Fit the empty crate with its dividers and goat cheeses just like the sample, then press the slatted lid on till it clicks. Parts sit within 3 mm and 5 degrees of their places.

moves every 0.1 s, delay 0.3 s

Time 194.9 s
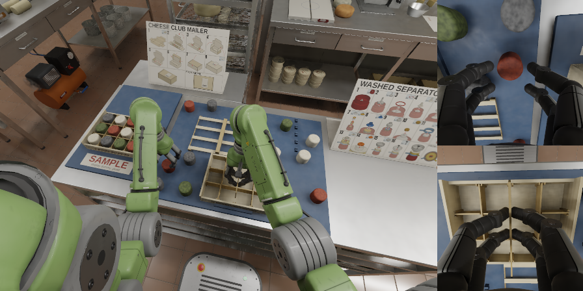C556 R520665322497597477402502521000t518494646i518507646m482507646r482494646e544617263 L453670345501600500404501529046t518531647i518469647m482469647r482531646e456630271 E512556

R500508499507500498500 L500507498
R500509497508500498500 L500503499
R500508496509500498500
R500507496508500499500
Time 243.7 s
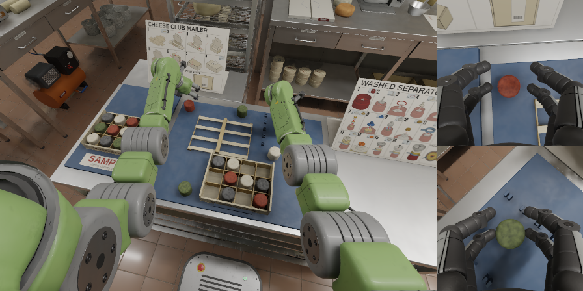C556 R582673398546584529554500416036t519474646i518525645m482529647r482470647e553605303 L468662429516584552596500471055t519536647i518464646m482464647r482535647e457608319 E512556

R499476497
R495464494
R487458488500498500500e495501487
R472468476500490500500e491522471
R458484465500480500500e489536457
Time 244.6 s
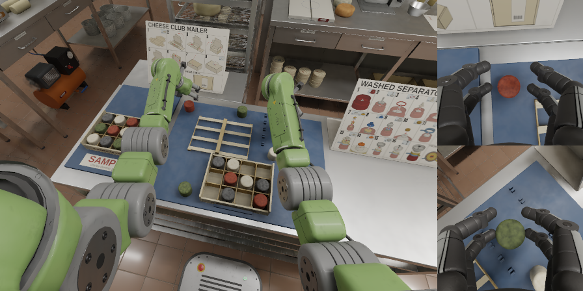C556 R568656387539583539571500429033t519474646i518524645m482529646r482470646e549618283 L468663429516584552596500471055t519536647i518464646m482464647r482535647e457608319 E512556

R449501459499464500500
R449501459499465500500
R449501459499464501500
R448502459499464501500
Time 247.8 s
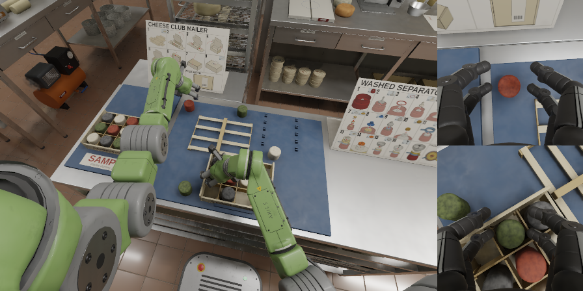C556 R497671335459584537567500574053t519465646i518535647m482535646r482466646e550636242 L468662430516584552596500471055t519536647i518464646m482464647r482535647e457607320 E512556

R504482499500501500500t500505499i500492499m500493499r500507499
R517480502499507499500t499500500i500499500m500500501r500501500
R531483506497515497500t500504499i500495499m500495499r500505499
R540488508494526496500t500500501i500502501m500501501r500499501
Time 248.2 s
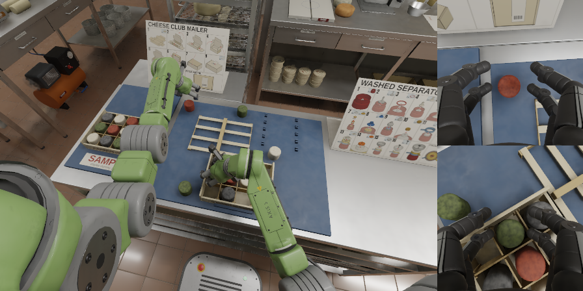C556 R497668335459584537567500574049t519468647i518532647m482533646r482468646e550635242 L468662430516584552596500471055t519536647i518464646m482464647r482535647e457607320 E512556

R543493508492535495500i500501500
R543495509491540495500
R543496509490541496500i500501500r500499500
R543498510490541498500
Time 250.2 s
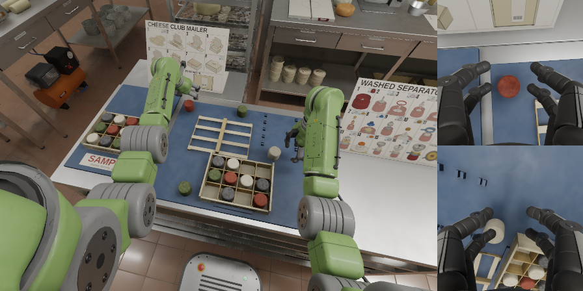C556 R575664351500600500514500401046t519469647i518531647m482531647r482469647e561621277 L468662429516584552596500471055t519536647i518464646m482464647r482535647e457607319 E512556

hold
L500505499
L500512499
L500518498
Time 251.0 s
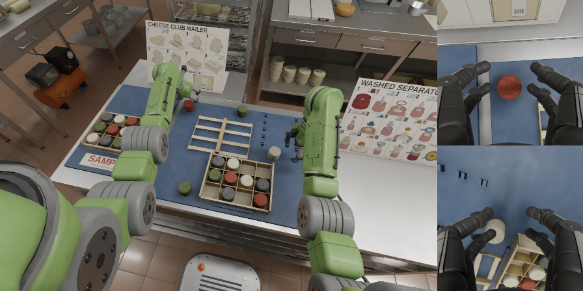C556 R575664351500600500514500401046t519469647i518531647m482531647r482469647e561621277 L468669429516584552596500470055t519536647i518464646m482464647r482535647e457609320 E512556

Lm500505500r500495500
Lt500494500i500505500m500505500r500495500
Li500505500m500505500r500495500
L501499499t500497499i500503499m500503499r500496499
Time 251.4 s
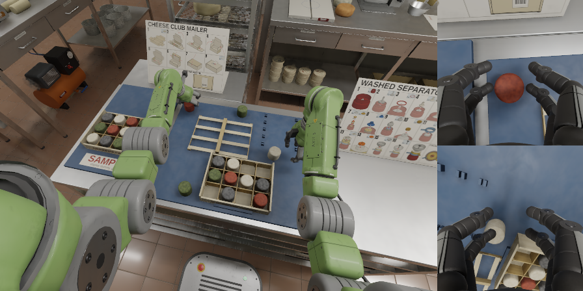C556 R575664351500600500514500401046t519469647i518531647m482531647r482469647e561621277 L468673429516584552596500471047t519531647i518468646m482468647r482532647e457609320 E512556

L501497499t500496498i500505499m500507498r500493498
L500489498t500499500i500501501m500504500r500497500
L500478498i500500501r500497500
L502465496m500505500r500496500
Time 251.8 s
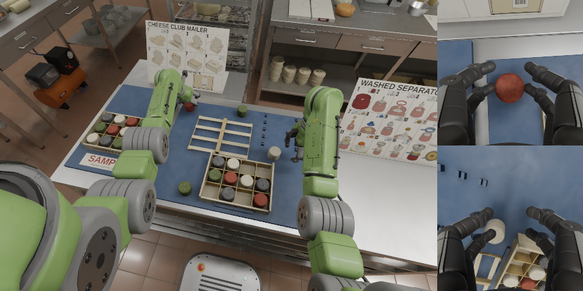C556 R575664351500600500514500401046t519469647i518531647m482531647r482469647e561621277 L468673429516584552596500471037t519526646i518473646m482470647r482529647e457609320 E512556

L506458490500501500500t500501500m500506499r500495499
L519467475500503500500m500506499
L531482459500506500500m500507499r500494499
L536492451500509500500r500493499
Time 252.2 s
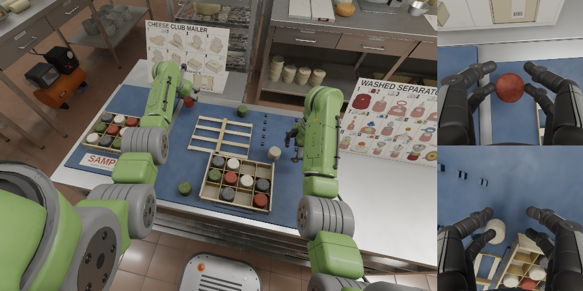C556 R575664351500600500514500401046t519469647i518531647m482531647r482469647e561621277 L469660428516584552595500470037t519526647i518473647m482470647r482530647e458608317 E512556

L537495450500511500500m500507499
L537498450499512500500m500508498r500492498
L537499450499513500500
L537500450499513499500m500509498r500491498e506514467
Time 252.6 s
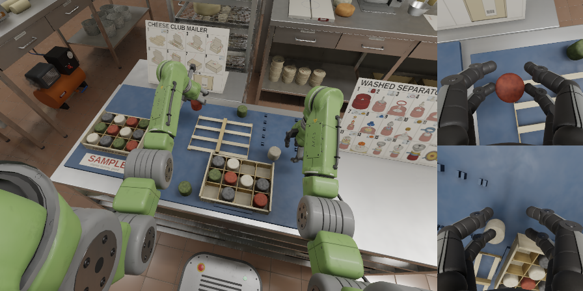C556 R575664351500600500514500401046t519469647i518531647m482531647r482469647e561621278 L483654409522583551591501459038t519527647i518473647m482471647r482530647e461616302 E512556

L538501450499513499500r500491498e505513468
L538501449499513500500m500510498e504510469
L537501450499512500500r500490498e503508470
L537502450499512499500m500510497e502508473
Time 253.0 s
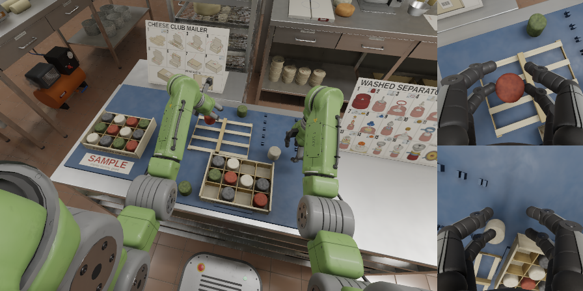C556 R575664351500600500514500401046t519469647i518531647m482531647r482469647e561621278 L499654388531583546582500443038t519527647i518473647m482471647r482529647e464621286 E512556

L537503450499513500500m500511497r500489497
L537504450499513500500
L537504451499513499500m500511497r500488497
L534505453499512499500r500488497
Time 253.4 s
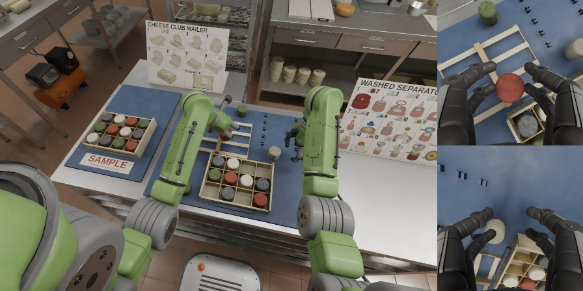C556 R575664352500600500514500401046t519469647i518531647m482531647r482469647e561621278 L515655367538584539571501430038t519527647i518473647m482471647r482529647e465625274 E512556

L530504458499510500500m500512497r500487497
L523504468500508500500
L516504479500506499500m500513497r500486497
L508502489
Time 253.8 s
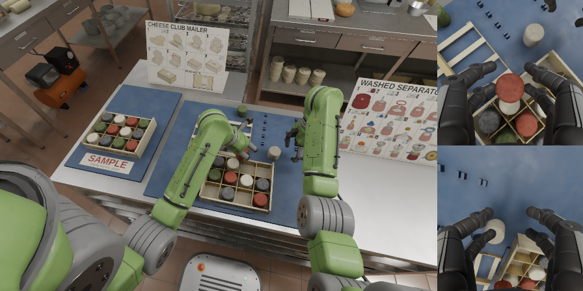C556 R575664352500600500514500401046t519469647i518531647m482531647r482469647e561621278 L530657348544584532559500419038t519527647i518473647m482471647r482529647e464626265 E512556

L502500496499501500500r500486496
Lm500514497r500485496
hold
Lm500515496r500485496
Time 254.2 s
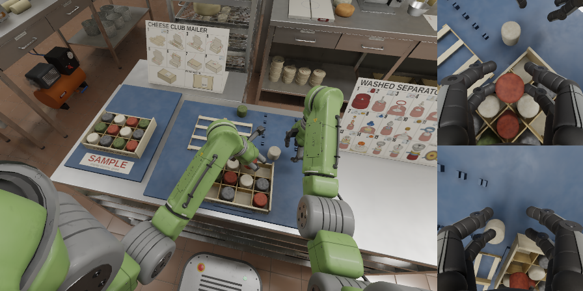C556 R575664352500600500514500401046t519469647i518531647m482531647r482469647e561621278 L534658343546584530554500416038t519527647i518473647m482471647r482529647e463627263 E512556

hold
L499499499r500484496
L498499499m500516496
hold
Lm500517496r500483496
hold
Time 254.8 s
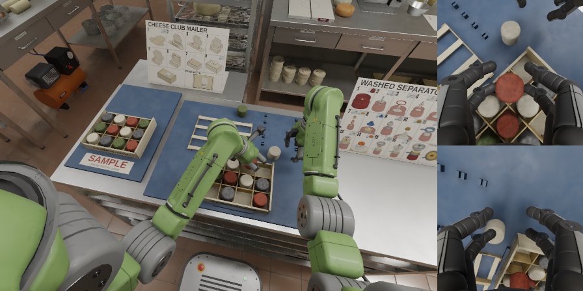C556 R575664352500600500514500401046t519469647i518531647m482531647r482469647e561621278 L534658343546584529554500416038t519527647i518473647m482471647r482529647e463627263 E512556

Lm500517495
L500501499t500495500i500505500m500505499r500495499
L500506499t500496499i500506498m500507498r500493498
L499512499t500496499i500507498m500509498r500491498
L499517499m500509498r500491498
L499519499
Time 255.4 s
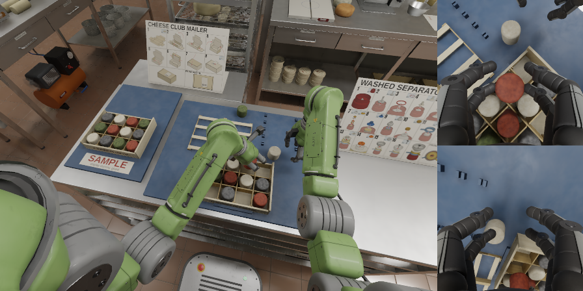C556 R575664352500600500514500401046t519469647i518531647m482531647r482469647e561621278 L534658343546584529554500416033t519524647i518475647m482471647r482529647e463627263 E512556

L500518499
L499516499
L499511498
L499506498t500501500i500499500m500508498r500493498
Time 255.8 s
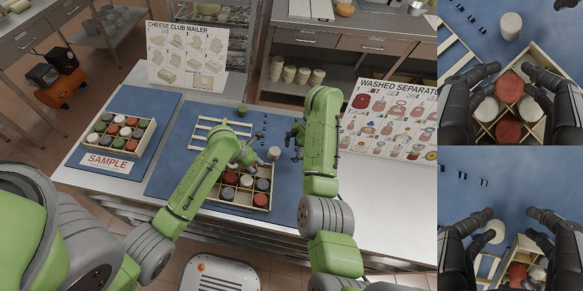C556 R575664352500600500514500401046t519469647i518531647m482531647r482469647e561621278 L534666343546584529554500416026t519522646i518480645m482471647r482529647e462629262 E512556

L500502499t500506500i500493501m500502499r500498499
Lt500511501i500487502m500496500r500504500
Lt500511501i500486502m500494500r500505500
Lr500505500
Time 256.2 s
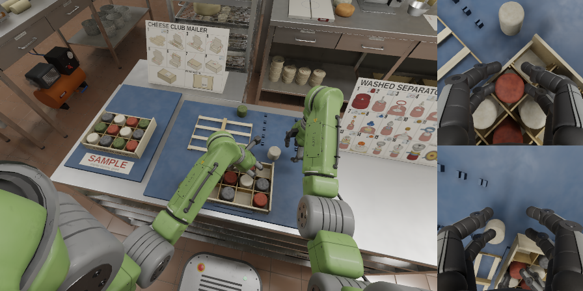C556 R575664352500600500514500401046t519469647i518531647m482531647r482469647e561621278 L534670342546584529554500416027t519523646i518480645m482471647r482529647e462630261 E512556

Li500495500
Lm500499500
hold
R496499501500504500500 L499493499t500501500i500499500m500499500r500501500
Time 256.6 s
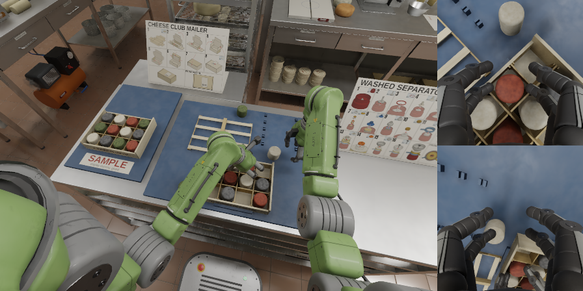C556 R575664352500600500514500401046t519469647i518531647m482531647r482469647e561621278 L534670343546584529554500416053t519535647i518466647m482465647r482535647e462630261 E512556

R488497504500510500500 L498483500
R479496509501517500500 L486478506
R471496513501524500500 L465481514
R470497513500524500500 L449486520
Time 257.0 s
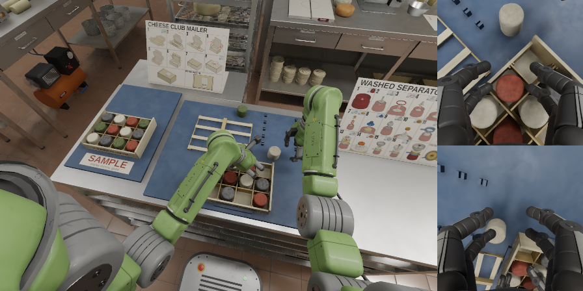C556 R572664353500600500507500400046t519469647i518531647m482531647r482469647e560621279 L533667343546584530554500416055t519535647i518465647m482465647r482535647e462629261 E512556

R476500511500519500500 L441491522
R485502506500512500500 L437494520
L436496518e494500506
R500499499501501501500 L436498514e494500507
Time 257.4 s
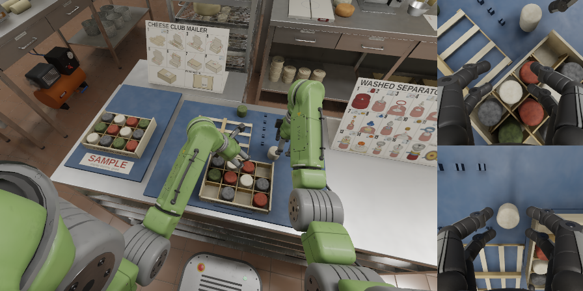C556 R561663358501600500475500403046t519469647i518531647m482531647r482469647e557621284 L514661350546584529554500416055t519535647i518465647m482464647r482536647e460627262 E512556

L435498510e493498508
R500499499500500500500 L434499507e492497509
L433501505e490498511
L435502502
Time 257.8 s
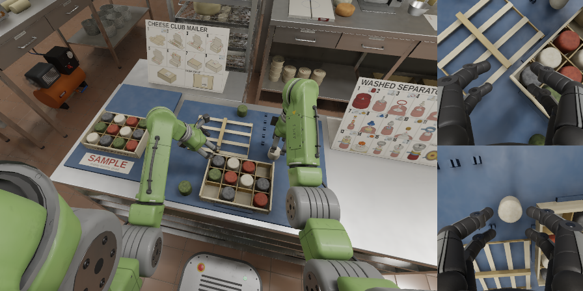C556 R560663359500600500470500404046t519469647i518531647m482531647r482469647e556621284 L486659357546584529554500416055t519535647i518464647m482464647r482536647e457626264 E512556

L439503500
L450503499
L464503499500500501500
L479502498
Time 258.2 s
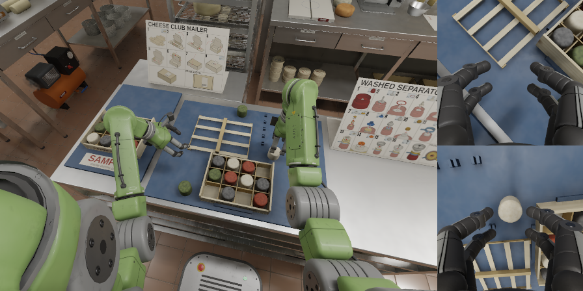C556 R560663359500600500471500404046t519469647i518531647m482531647r482469647e556621284 L459660358547583530554500416055t519535647i518464647m482464647r482536647e452625268 E512556

L492500498
hold
hold
hold
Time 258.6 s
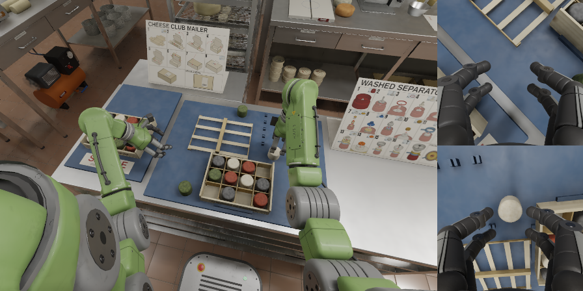C556 R560663359500600500471500404046t519469647i518531647m482531647r482469647e556621284 L448662358546584529554500416055t519535647i518464647m482464647r482536647e450624270 E512556

hold
L501500500
hold
L501499499
hold
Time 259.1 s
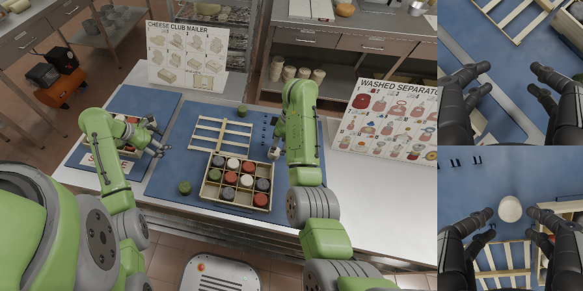C556 R560663359500600500471500404046t519469647i518531647m482531647r482469647e556621284 L448662358546584529554500416055t519535647i518464647m482464647r482536647e450625270 E512556

hold
R501503498
R501508499
R501514499
R500517499
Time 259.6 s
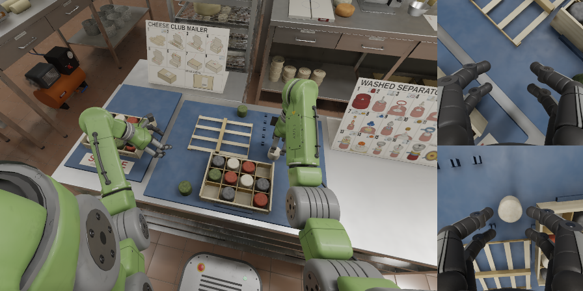C556 R560664359500600500471500404046t519469647i518531647m482531647r482469647e556621284 L448662358546584529554500416055t519535647i518464647m482464647r482536647e450624270 E512556

R500517498
R500515499
R501512499
R501507499t500504500i500497500m500497500r500503500
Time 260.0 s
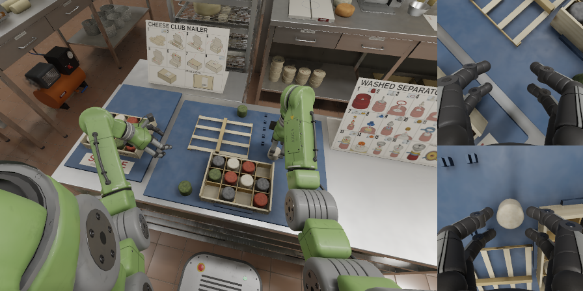C556 R560671359500600500471500404046t519469647i518531647m482531647r482469647e556624283 L448662358546584529554500416055t519535647i518464647m482464647r482536647e450624270 E512556

R500503498t500509500i500491500m500491500r500508500
Rt500503500i500498500m500497500r500502500
Rt500505498i500492498m500492498r500508498
Rt500506498i500492498m500492498r500508498
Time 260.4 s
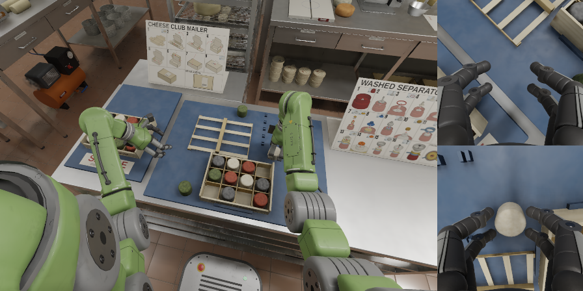C556 R560675359500600500471500404039t519473647i518528647m482528647r482472647e556626283 L448662358546584529554500416055t519535647i518464647m482464647r482536647e450624270 E512556

Rm500492498
R501497499
R501488499r500506499
R500477498
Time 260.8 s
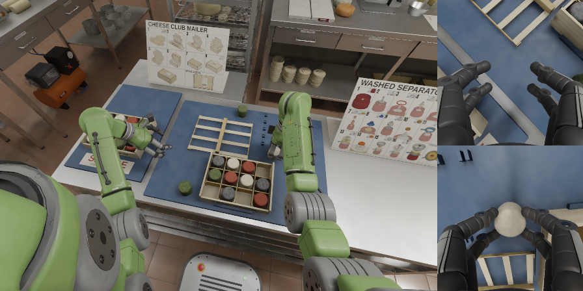C556 R560675359500600500471500404030t519477646i518523646m482523646r482477646e556626283 L448662358546584529554500416055t519535647i518464647m482464647r482536647e450624270 E512556

R495465496
R488458491
R471467480
R454483469500499500500
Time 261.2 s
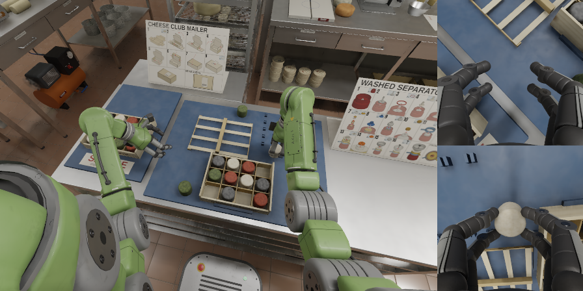C556 R559666358500600500471500404030t519477646i518523646m482523646r482477646e556623283 L448662358546584529554500416055t519535647i518464647m482464647r482536647e449624270 E512556

R446493464499498500500
R444497463499497500500
R444499463499497501500
R445501463499498501500
